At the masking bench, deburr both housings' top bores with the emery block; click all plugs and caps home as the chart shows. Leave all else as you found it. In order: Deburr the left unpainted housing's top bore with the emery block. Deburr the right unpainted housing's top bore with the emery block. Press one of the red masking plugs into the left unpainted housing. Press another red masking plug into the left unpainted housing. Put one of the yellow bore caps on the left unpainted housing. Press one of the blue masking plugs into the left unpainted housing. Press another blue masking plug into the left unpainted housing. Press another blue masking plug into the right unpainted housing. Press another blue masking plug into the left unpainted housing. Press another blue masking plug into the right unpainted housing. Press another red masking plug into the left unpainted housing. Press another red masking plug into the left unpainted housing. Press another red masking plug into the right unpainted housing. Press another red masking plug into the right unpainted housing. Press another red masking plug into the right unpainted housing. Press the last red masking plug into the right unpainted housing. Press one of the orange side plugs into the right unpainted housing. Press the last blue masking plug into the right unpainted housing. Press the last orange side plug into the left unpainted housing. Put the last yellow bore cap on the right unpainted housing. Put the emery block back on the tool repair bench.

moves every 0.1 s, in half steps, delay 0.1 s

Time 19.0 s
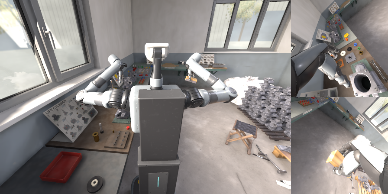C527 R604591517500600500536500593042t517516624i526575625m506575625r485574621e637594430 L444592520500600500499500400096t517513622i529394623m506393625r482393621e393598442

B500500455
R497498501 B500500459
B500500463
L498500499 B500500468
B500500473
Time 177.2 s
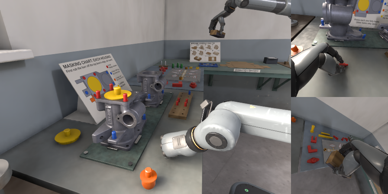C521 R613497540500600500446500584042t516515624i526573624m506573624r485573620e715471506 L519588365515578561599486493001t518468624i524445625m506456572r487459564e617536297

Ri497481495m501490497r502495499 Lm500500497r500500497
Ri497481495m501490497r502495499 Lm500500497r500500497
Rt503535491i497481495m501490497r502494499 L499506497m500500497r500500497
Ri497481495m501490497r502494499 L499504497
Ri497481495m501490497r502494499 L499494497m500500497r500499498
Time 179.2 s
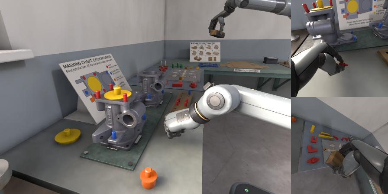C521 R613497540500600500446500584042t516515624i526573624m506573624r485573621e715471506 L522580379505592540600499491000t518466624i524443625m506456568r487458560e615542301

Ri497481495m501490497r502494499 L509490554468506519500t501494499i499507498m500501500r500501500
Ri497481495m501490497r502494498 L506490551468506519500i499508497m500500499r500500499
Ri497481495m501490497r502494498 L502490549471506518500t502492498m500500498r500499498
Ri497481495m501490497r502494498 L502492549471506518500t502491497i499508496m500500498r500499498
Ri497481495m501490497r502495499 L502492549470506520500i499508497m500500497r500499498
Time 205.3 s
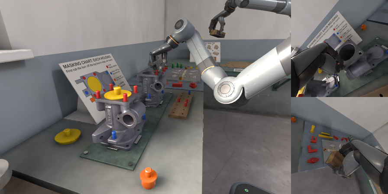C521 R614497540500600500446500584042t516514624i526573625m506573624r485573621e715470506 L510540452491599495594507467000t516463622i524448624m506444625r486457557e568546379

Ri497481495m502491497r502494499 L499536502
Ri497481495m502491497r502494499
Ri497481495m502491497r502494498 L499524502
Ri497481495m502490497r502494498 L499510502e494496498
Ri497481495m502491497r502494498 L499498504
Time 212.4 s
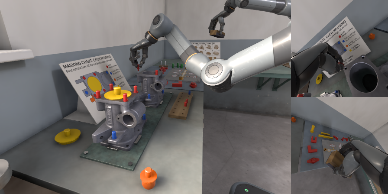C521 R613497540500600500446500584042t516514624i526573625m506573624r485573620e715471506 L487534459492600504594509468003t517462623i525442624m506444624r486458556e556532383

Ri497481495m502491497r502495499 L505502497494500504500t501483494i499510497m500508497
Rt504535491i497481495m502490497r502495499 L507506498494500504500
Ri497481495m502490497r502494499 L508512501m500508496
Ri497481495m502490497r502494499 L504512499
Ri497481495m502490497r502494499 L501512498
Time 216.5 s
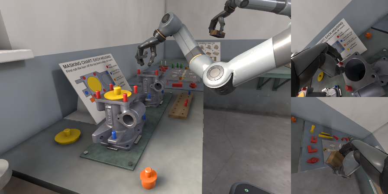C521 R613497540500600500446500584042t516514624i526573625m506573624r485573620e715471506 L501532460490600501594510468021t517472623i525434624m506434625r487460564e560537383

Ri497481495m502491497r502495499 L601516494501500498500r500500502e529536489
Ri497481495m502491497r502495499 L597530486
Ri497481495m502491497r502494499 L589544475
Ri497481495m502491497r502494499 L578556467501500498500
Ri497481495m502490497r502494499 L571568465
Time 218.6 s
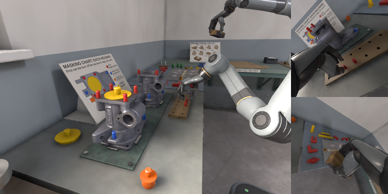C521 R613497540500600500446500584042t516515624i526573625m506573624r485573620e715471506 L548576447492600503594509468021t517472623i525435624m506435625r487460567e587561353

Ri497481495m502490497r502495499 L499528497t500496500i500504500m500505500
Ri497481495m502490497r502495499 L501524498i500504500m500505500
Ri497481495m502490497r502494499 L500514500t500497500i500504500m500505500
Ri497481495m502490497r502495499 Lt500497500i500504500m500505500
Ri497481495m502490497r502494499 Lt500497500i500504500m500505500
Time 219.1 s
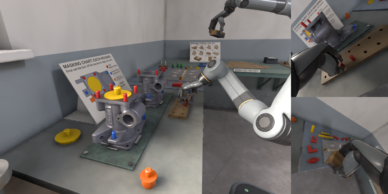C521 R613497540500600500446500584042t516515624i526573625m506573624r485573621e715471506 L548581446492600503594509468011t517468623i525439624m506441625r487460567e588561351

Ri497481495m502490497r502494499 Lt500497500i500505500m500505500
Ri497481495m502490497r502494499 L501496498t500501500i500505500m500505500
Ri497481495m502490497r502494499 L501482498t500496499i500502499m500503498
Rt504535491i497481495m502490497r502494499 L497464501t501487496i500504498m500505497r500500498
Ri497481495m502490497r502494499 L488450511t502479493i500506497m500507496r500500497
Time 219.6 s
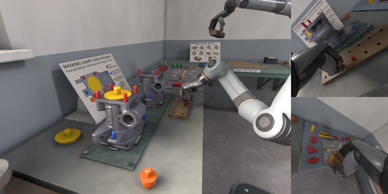C521 R613497540500600500446500584042t516515624i526573625m506573624r485573621e715471506 L548579446492600503594509468005t517467624i524444624m506446625r487460567e588561352

Ri497481495m502490497r502494498 L477440520t502483494m500506496r500500497
Ri497481495m502491497r502494498 L465424528t501486495i499508497m500507496r500500497e461482554
Ri497481495m502491497r502494499 L458412532t501487496m500507497r500500497e451474564
Ri497481495m502491497r502495499 L455406533t501488496i499508497r500500497
Ri497481495m502491498r502495499 L454406531r500500497
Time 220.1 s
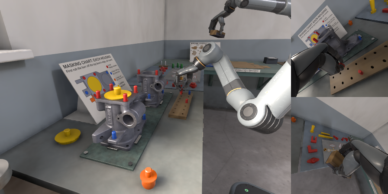C521 R613497540500600500446500584042t516514624i526573625m506573624r485573621e715471506 L540559453492600503594508468003t517464623i524443624m506446624r487460562e578556367

Ri497481495m502491498r502494499 L452406530t501488496i499507498m500506497r500500497
Rt503535491i497481495m502490497r502494499 L447410531
Ri497481495m502490497r502494499 L435422535
Ri497481495m502490497r502494498 L423436540r500499499
Ri497481495m502490497r502494498 L413454545t501489496e457440540
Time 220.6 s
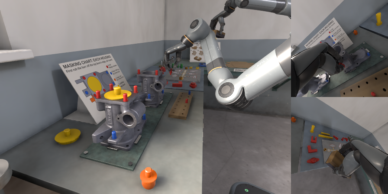C521 R613497540500600500446500584042t516514624i526573625m506573624r485573621e715471506 L526538461492600503594508468003t517464623i524443625m506446625r487460558e568546381

Ri497481495m502490497r502494498 L408470549r500499499e461438535
Ri497481495m502491497r502495499 L406482548r500499499
Ri497481495m502491497r502495499 L408490547
Ri497481495m502491497r502495499 L419496540
Ri497481495m502491497r502494499 L437504531
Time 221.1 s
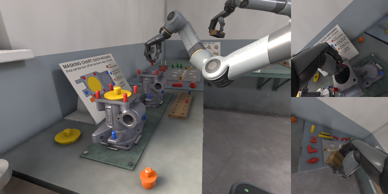C521 R613497540500600500446500584042t516514624i526573625m506573624r485573621e715470506 L500529475493600502595507468003t517465623i524444625m506446624r487458557e558526395

Ri497481495m502491497r502494499 L467522516
Ri497481495m502491497r502494499 L490532505
Ri497481495m502491497r502494499 L498524499
Ri497481495m502491497r502494499
Ri497481495m502491497r502494498 L501502498
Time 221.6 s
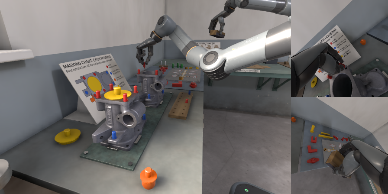C521 R613497540500600500446500584042t516514624i526573625m506573624r485573621e715470506 L493534478492600503594508468003t517465623i524444625m506446624r487458557e558525396

Ri497481495m502491497r502494498
Ri497481495m502491497r502494498 Lt501485495i499508497m500507497r500499500
Ri497481495m502491497r502495499 L502506501499500502500t502477491i499512495m500510494
Ri497481495m502491497r502495499 L502512501497500501500t502476491m500511494
Ri497481495m502491497r502495499 L500514500i499513495m500512494
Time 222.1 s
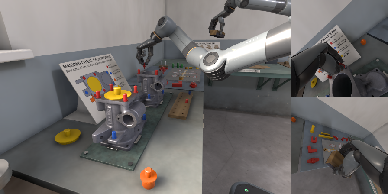C521 R613497540500600500446500584042t516514624i526573625m506573624r485573620e715470506 L494535478491600503594509468002t517464623i524444624m506447624r486457557e559526395

Ri497481495m502491497r502495499 L498512499
Ri497481495m502491497r502495499 L499510497
Ri497481495m502491497r502494499 L499510497
Ri497481495m502491497r502494499 L498514499
Ri497481495m502491497r502494499 L500516500
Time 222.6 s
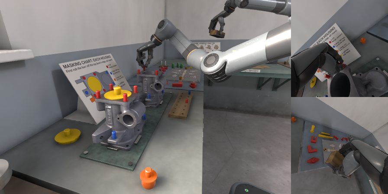C521 R613497540500600500446500584042t516515624i526573625m506573624r485573621e715470506 L493538478492600502594509468002t517463623i524443625m506447625r486457557e559527395

Ri497481495m502491497r502494499
Ri497481495m502491497r502494498 L500506500
Ri497481495m502491497r502494498
Ri497481495m502491498r502494499
Ri497481495m502491498r502495499 L500508500
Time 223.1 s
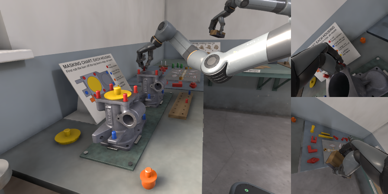C521 R613497540500600500446500584042t516514624i526573625m506573624r485573620e715470506 L493539478491600502594509468002t517463623i524444625m506447624r486457557e559527395

Ri497481495m502491497r502495499 L500516500
Ri497481495m502490497r502494499 L500526500
Ri497481495m502490497r502494499 L500532500
Ri497481495m502491497r502494499 L499538502
Ri497481495m502491497r502494498 L497538501
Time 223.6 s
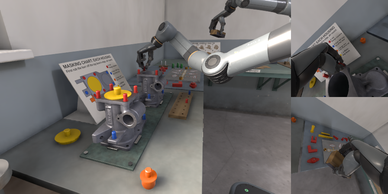C521 R614497540500600500446500584042t516514624i526573625m506573624r485573621e715470506 L494540478490599503594510468001t517463623i524443625m506447624r486457557e560528394

Ri497481495m502491497r502494498 L497534501
Ri497481495m502491497r502494498 L497520501
R496502505i497481495m502491497r502495499 L497506501
Ri497481495m502491497r502495499 L497498501
Ri497481495m502491497r502495499 L499490502
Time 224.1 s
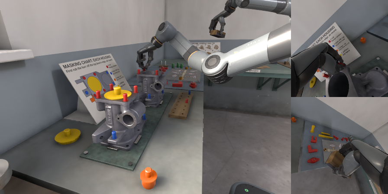C521 R614497540500600500446500584042t516514624i526573625m506573624r485573620e715470505 L493540478491600502594509468001t517463623i524444625m506447624r486457557e559528394

Ri497481495m502491497r502494499 Lt503477490
R500498500i497481495m502491497r502494499
Ri497481495m502491497r502494499
R500500500i497481495m502491497r502494499 L500492500
Ri497481495m502491497r502494499
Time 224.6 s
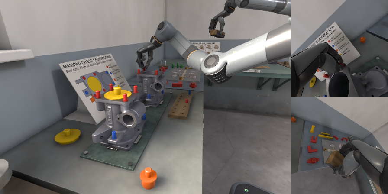C521 R613497540500600500446500584042t516514624i526573625m506573624r485573621e715470506 L493540478492600502594508468001t517463623i524443625m506447625r486457557e559527395

Ri497481495m502491497r502494498
Ri497481495m502491497r502494498 Lt502483494i499509497m500508496
Ri497481495m502491497r502494498 L500496500t501495499i500503499m500502499
Ri497481495m502491498r502495499 L499500502t500501500i500499500m500499500
Ri497481495m502491498r502495499 L499502502t500501500i500499500m500499500
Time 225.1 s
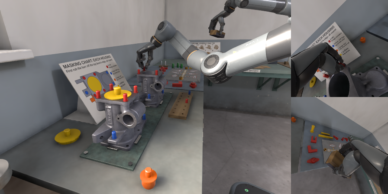C521 R613497540500600500446500584042t516514624i526573625m506573624r485573620e715470506 L493539478492600502594509468003t517464623i524443625m506447625r486457557e559527395

Ri497481495m502491497r502495499 L502498501t500499500i500501500m500501500
Rt502535491i497481495m502490497r502494499 L502484501t500499500i500500499m500500499
Ri497481495m502490497r502494499 L504468501t500503499i500496499m500496499
Ri497481495m502491497r502494499 L518462498t500508499i501491499m500487499r500502504
Rt503535491i497481495m502491497r502494498 L537474489t500507500i501493500m500489500r500501505e499508491
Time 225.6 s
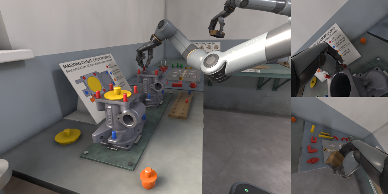C521 R613497540500600500446500584042t516515624i526573625m506573624r485573621e715470506 L494535478492600503594509468009t517467623i525440624m506443624r486457557e559526395

R501498498i497481495m502491497r502494498 L563488481t500503500m500494500r500501505e506528481
Ri497481495m502490497r502494499 L584498476r500501505
Ri497481495m502490497r502495499 L596508473t500499500r500501505
Ri497481495m502491497r502495499 L598516472
Ri497481495m502491497r502494499 L597528469
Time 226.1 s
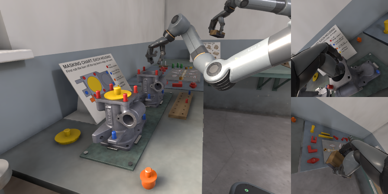C521 R613497540500600500446500584042t516515624i526573625m506573624r485573621e715471506 L511533474491600503594509468021t517472623i525434624m506434624r487459565e562534391

Ri497481495m502490497r502494499 L594538466
Ri497481495m502490497r502494499 L584550465
Ri497481495m502490497r502494498 L575562464499500497500e537550453
Ri497481495m502490497r502494498 L568572466e537546447
Ri497481495m502490497r502494499 L561580470
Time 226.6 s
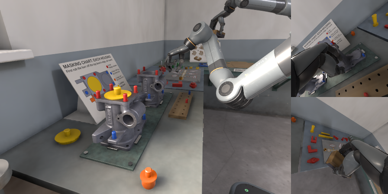C521 R613497540500600500446500584042t516515624i526573625m506573624r485573621e715471506 L537546464491600503594509468020t517471623i525434624m506434624r487459566e574551378

Ri497481495m502490497r502495499 L555586474501500498500
Ri497481495m502490497r502495499 L551588481
Rt504535491i497481495m502490497r502494499 L544582487
Ri497481495m502490497r502494499 L534572492
Ri497481495m502490497r502494499 L520554496e512508477
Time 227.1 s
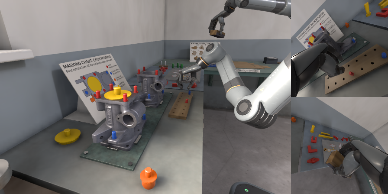C521 R613497540500600500446500584042t516515624i526573625m506573624r485573621e715471506 L550568459492600503594509468020t517471623i525434624m506434624r487459566e585559366

Ri497481495m502491497r502494498 L509538497
Ri497481495m502491497r502494498 L503518499
Ri497481495m502491497r502494499
Ri497481495m502491498r502495499 L500498500
Ri497481495m502491498r502495499
Ri497481495m502491497r502494499
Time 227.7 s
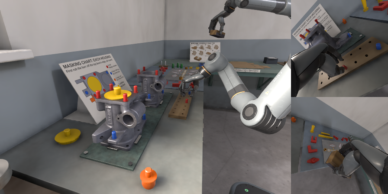C521 R613497540500600500446500584042t516515624i526573625m506573624r485573621e715471506 L552575458492600503594509468020t517471623i525434624m506434624r487459566e585560364

Ri497481495m502490497r502494499
Ri497481495m502490497r502494499 L499510497
Ri497481495m502491497r502494498 L499522497t500501500i500499500
Ri497481495m502491497r502494498 L501528498t500497500i500503500m500505500
Ri497481495m502491497r502494499 L501528498
Ri497481495m502491497r502495499 L501520498i500504500m500505500
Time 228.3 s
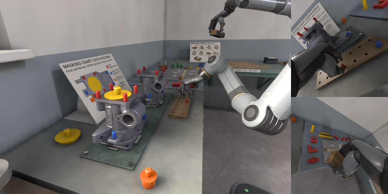C521 R613497540500600500446500584042t516514624i526573625m506573624r485573620e715471506 L552580458492600503594509468017t517470623i525436624m506437625r487459566e586560362

Rt503535491i497481495m502491497r502495499 Lt500497500i500504500m500505500
Ri497481495m502491497r502494499 L500502500i500504500m500505500
Ri497481495m502491497r502494499 Lt500497500i500504500m500505500
Ri497481495m502491497r502494499 Lt500497500i500504500m500505500
Ri497481495m502491497r502494498 Li500504500m500505500
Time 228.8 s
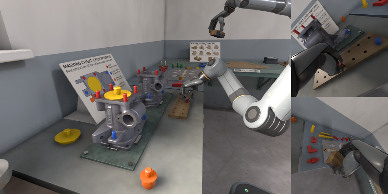C521 R613497540500600500446500584042t516514624i526573625m506573624r485573621e715471506 L552582458492600503594509468007t517466623i525441624m506444625r487459566e587560362

Ri497481495m502491497r502494498 L500488500t500499500i500500499m500501499
Ri497481495m502491497r502494498 L500472500t501491497i500504498m500504497r500500499
Ri497481495m502491498r502495499 L492454504t502483494i499507497m500507495r500500497
Ri497481495m502491498r502495499 L482444509t502483494
Ri497481495m502491497r502495499 L470428513t501486495m500507497r500500497e471482537
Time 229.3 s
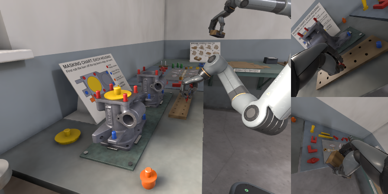C521 R613497540500600500446500584042t516515624i526573625m506573624r485573620e715471506 L551575458492600503594509468003t517464623i524443624m506447624r487459564e585559365

Ri497481495m502490497r502494499 L460412518t501488496m500506498r500500497e463476549
Ri497481495m502490497r502494499 L453404520t501489496m500505498e461470554
Ri497481495m502491497r502494499 L449404521r500500497e461464554
Ri497481495m502491497r502494499 L441410520t501489497e458458551
Ri497481495m502491497r502494498 L430420521t501490497i499506498r500499497
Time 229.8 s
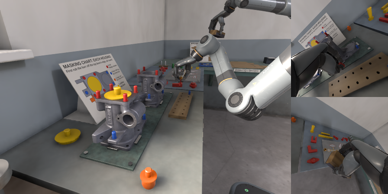C521 R613497540500600500446500584042t516514624i526573625m506573624r485573621e715471506 L539551464492600503594508468003t517464623i524442624m506447624r487459560e574551379

Ri497481495m502491497r502494498 L423424523
Ri497481495m502491497r502494499 L422426524502500501500m500504498r500499498
Ri497481495m502491497r502495499 L430436521r500499499
Ri497481495m502491497r502495499 L439452518t500490497r500499499
Ri497481495m502491497r502494499 L461484510
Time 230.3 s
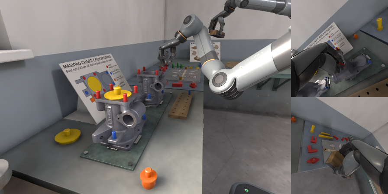C521 R613497540500600500446500584042t516514624i526573625m506573624r485573621e715471506 L519532470493600503594508468003t517464623i524442624m506447624r487458557e564537390

Ri497481495m502491497r502494499 L484518503
Ri497481495m502491497r502494499 L496526499
Ri497481495m502491497r502494498 L500514500
Ri497481495m502491497r502494498 L502502501
Ri497481495m502491497r502494498
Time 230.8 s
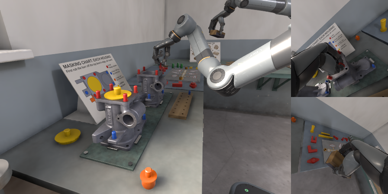C521 R613497540500600500446500584042t516514624i526573625m506573624r485573621e715471506 L516534471492600504594509468003t517464623i524442624m506447624r486457557e564538389

Ri497481495m502491498r502495499
Ri497481495m502491498r502495499
Ri497481495m502491497r502495499 L501502498t501486495i499508497m500505497
Ri497481495m502490497r502494499 L504508499498500499500t502479491i499512495m500509495
Ri497481495m502490497r502494499 L507514498t502478491
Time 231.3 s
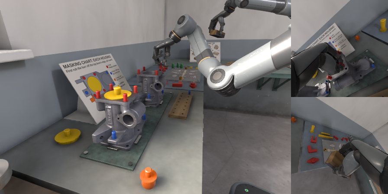C521 R613497540500600500446500584042t516514624i526573625m506573624r485573621e715471506 L516534471492600504594509468002t517464623i524443624m506447624r486457557e565538389

Ri497481495m502491497r502494499 L504514499498500499500t503478491i499513495m500510495
Ri497481495m502491497r502494499 L499510497
Ri497481495m502491497r502494498 L496508499
Rt502535491i497481495m502491497r502494498 L496510499
Ri497481495m502491497r502494498 L499514497
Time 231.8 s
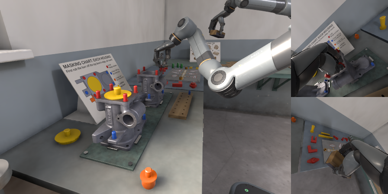C521 R613497540500600500446500584042t516514624i526573625m506573624r485573621e715471506 L516537470493600502594508468001t517463622i524442624m506448623r486457557e565539388

Ri497481495m502491497r502495499 L501516498
Rt503535491i497481495m502491497r502495499 L500510500
Ri497481495m502491497r502495499 L500504500
Ri497481495m502491497r502494499
Ri497481495m502490497r502494499
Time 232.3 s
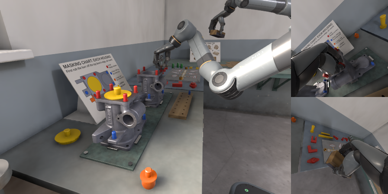C521 R613497540500600500446500584042t516515624i526573625m506573624r485573621e715471506 L516540470492600503594508468001t517463622i524442624m506448623r486457557e566540387

Ri497481495m502490497r502494499 L500506500
Ri497481495m502491497r502494499 L500516500i499514495m500508496
Ri497481495m502491497r502494498 L500526500
Ri497481495m502491497r502494498 L500532500
Ri497481495m502490497r502494499 L499538502e502508488
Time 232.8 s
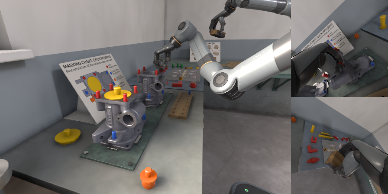C521 R614497540500600500446500584042t516515624i526573625m506573624r485573620e715471506 L516540470491600503594509468000t517462622i524442624m506449623r486457557e566541387

Ri497481495m502491497r502495499 Li499513495m500509495
Ri497481495m502491497r502495499 L497532501
Ri497481495m502491497r502494499 L497518501
R496502505i497481495m502491497r502494499 L497504501
Ri497481495m502491497r502494499 L497496501
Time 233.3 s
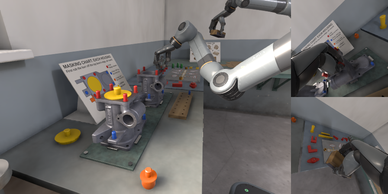C521 R614497540500600500446500584042t516515624i526573625m506573624r485573621e715470506 L517541470492600503594509468000t517461622i525442624m506449623r486457557e565540386

Ri497481495m502491497r502494498 L497490501
Ri497481495m502491497r502494498 L499488502
Ri497481495m502491498r502494499
Ri497481495m502491498r502495499
R501498498i497481495m502491497r502495499 L500490500
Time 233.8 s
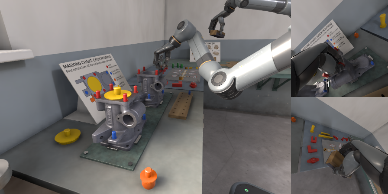C521 R613497540500600500446500584042t516515624i526573625m506573624r485573621e715470505 L516540470493600502594507468000t517462622i525442625m506449623r486457557e565540387

Ri497481495m502490497r502494499
Ri497481495m502490497r502494499
R501500498i497481495m502490497r502494499 Lt502485494i499509497m500507496
Ri497481495m502491497r502494498 L500496500t501495499i500503499m500502499
Rt504535491i497481495m502491497r502494498 L499500502t500501500i500499500m500499500
Ri497481495m502490497r502494499 Lt500501500i500499500m500499500
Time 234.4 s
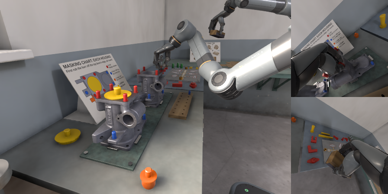C521 R613497540500600500446500584042t516515624i526573625m506573624r485573620e715470506 L516540470493600502594508468002t517463623i525441625m506449624r486457557e565540387

Ri497481495m502491497r502495499 L499496502t500499500i500501500
Ri497481495m502491497r502495499 L499480502t500500499i500500499
Ri497481495m502491497r502494499 L499466496t500503500i500496500m500495500
Ri497481495m502491498r502494499 L493464477t500511500i501489500m500486500r500502504
R503498499i497481495m502491498r502494499 L485474451t500512501i501490500m500483500r500502506
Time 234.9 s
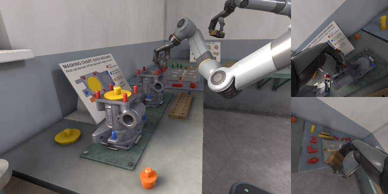C521 R613497540500600500446500584042t516515624i526573625m506573624r485573621e715470506 L516537470493600503594508468005t517465622i525439624m506447624r486457557e565539388

Ri497481495m502491497r502494499 L476482420t500508501m500488501r500502507
Rt503535491i497481495m502490497r502494498 L472486400r500501506
Ri497481495m502490497r502494498 L473490392500498500500r500500504
Ri497481495m502491497r502494498 L479496392498496499500e498522430
Ri497481495m502491497r502495499 L484502391498494499500e503522427
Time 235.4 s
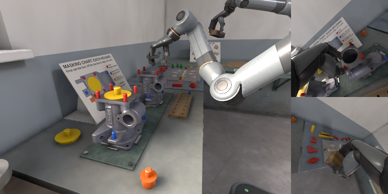C521 R613497540500600500446500584042t516514624i526573625m506573624r485573620e715470506 L510531446492600503595508469030t517476624i526430624m506430625r487460566e563544371

Ri497481495m502491497r502495499 L488506391500492500500
Ri497481495m502491497r502495499 L493512390500490500500
Ri497481495m502491497r502495499 L495516389498490499500
Ri497481495m502491497r502495499 L497520389498490499500
Ri497481495m502491497r502495499 L500522392498490499500
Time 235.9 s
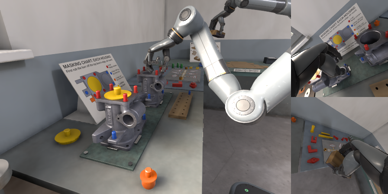C521 R613497540500600500446500584042t516514624i526573625m506573624r485573621e715470506 L508534419492600502597508475030t517476624i526429624m506430625r487460566e568550356

Ri497481495m502491497r502494499 L500526392500490500500
Ri497481495m502491497r502494499 L500530392500490500500
Ri497481495m502491497r502494499 L502532393498490499500
Ri497481495m502491497r502494499 L502534395498490499500
Ri497481495m502491497r502494498 L500536394500490500500
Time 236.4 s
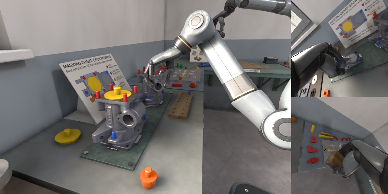C521 R613497540500600500446500584042t516514624i526573625m506573624r485573621e715470506 L508541390492600502598508484030t517476624i526429624m506430625r487460566e582556338

Ri497481495m502491497r502494498 L500538394500490500500
Ri497481495m502491498r502494498 L497540396498490499500
Ri497481495m502491498r502495499 L494542399498490499500
Ri497481495m502491497r502495499 L489546401500490500500
Ri497481495m502491497r502495499 L484550402499490502500
